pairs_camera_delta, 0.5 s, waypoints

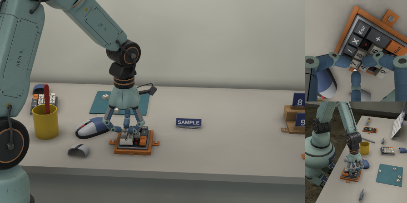R -81 86 1517, 0 89 45, -10 45 -89, 24, tips 0 -20 132, 18 10 133, -18 10 133. Base. Camera 1592, 0 -89 -45

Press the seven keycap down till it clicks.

position x=+0 y=-3 z=-1 grip=-10 thumb thumb_x=+0 thumb_y=+5 thumb_z=+1 index index_x=-5 index_y=-2 index_z=+0 middle middle_x=+5 middle_y=-3 middle_z=+0 | base forward=+0 left=+0 turn_left=+0.0
